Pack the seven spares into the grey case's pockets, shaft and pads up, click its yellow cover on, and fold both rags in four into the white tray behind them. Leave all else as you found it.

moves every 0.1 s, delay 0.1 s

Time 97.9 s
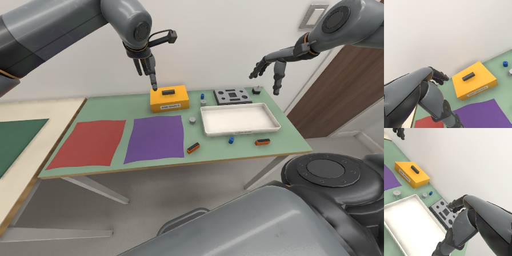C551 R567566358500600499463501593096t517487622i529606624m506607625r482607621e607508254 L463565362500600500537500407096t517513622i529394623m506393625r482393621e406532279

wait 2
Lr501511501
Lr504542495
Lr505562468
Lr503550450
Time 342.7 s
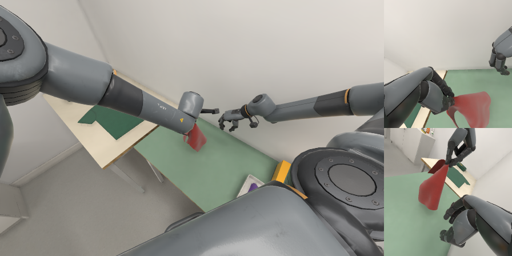C551 R547636360500600499411501545026t517526623i525568625m506568624r487540567e610533296 L502617355501600499511498401000t518463623i524450625m506457622r486457556e445515287

R512512503500516500500 L510501499500484500500
R510510503501513499500 L510500499500486500500
R507507502501510499500 L507500499500490500500
R505505501500507500500 L505499499500493500500
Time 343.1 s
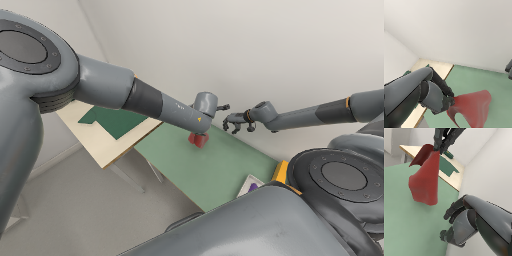C551 R554642361500600498426501567026t517526623i525568625m506568624r487540567e611534295 L507617354501600499539499408000t518463623i524450625m506458622r486457556e451520289

hold
R500500500
L500500500
hold
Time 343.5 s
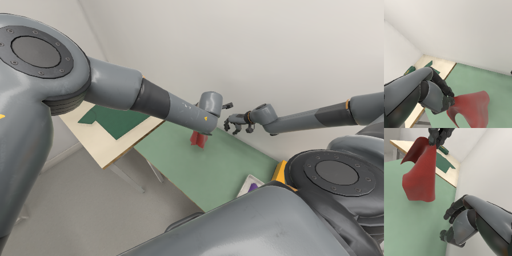C551 R555644362500600498431501572026t517526623i525568625m506568624r487540567e611535295 L509617354501600499544499410000t518463623i524450625m506458622r486457556e453521289

hold
hold
hold
hold
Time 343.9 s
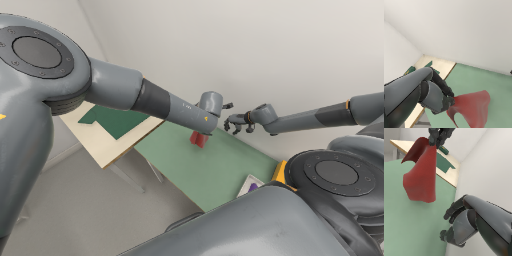C551 R555644362500600498430501572026t517526623i525568625m506568624r487540567e611535295 L509617354501600499544499410000t518463623i524450625m506458622r486457556e453521289

L499500500500499500500
hold
hold
hold
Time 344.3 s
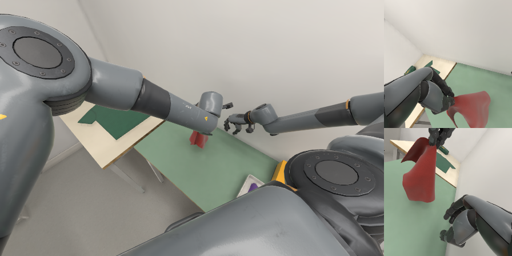C551 R555644362500600498430501572026t517526623i525568625m506568624r487540567e611535295 L509617354501600499545499411000t518463623i524450625m506458622r486457556e454521289

hold
hold
hold
hold
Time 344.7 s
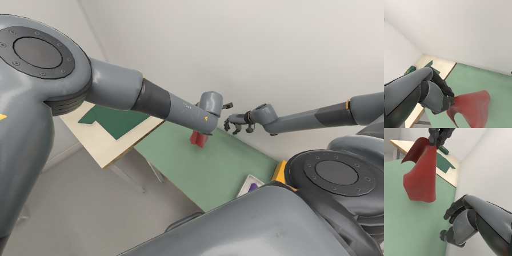C551 R555644362500600498430501572026t517526623i525568625m506568624r487540567e611535295 L509617354501600499545499411000t518463623i524450625m506458622r486457556e453521289

hold
hold
hold
hold
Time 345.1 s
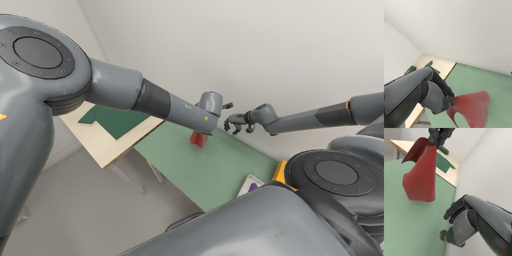C551 R555644362500600498430501572026t517526623i525568625m506568624r487540567e611535295 L509617354501600499545499411000t518463623i524450625m506458622r486457556e453521289

hold
hold
hold
hold
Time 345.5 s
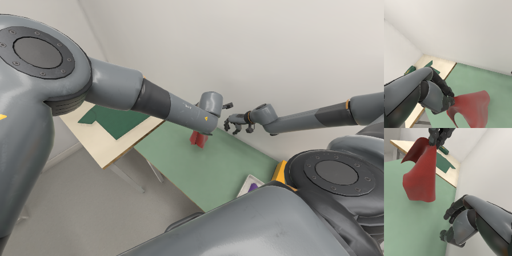C551 R555644362500600498430501572026t517526623i525568625m506568624r487540567e611535295 L509617354501600499545499411000t518463623i524450625m506458622r486457556e454521289

hold
hold
hold
hold
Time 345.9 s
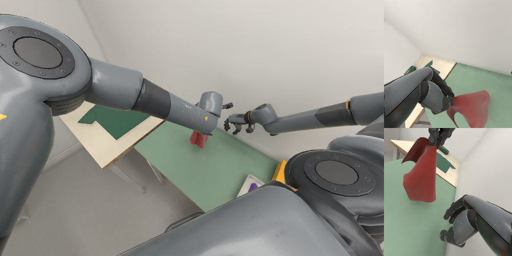C551 R555644362500600498430501572026t517526623i525568625m506568624r487540567e611535295 L509617354501600499545499411000t518463623i524450625m506458622r486457556e453521289

hold
hold
hold
hold
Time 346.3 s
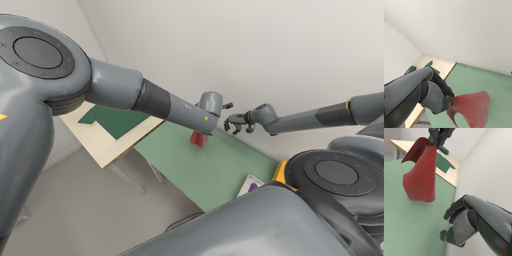C551 R555644362500600498430501572026t517526623i525568625m506568624r487540567e611535295 L509617354501600499545499411000t518463623i524450625m506458622r486457556e453521289

hold
R489500500498501502500t500494501i501506500m500506501 L494498496500501500500
R477500501496501505500t500489501i501511500m500511501 L487497492500502500500
R467500502494500507500t500485500i501515500m500516500 L483496491500502500500e487487496
R462500502492500508500t500484500i502516500m500516500 L482496491500502500500e487487495
